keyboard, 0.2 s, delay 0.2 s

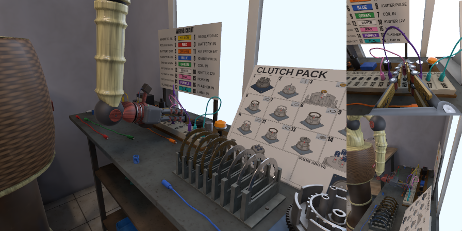R 15 243 751, 72 25 64, 66 0 -75, 11. Camera 330, -1 31 95, 100 3 0

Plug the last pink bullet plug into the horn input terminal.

> f4 s1 x11
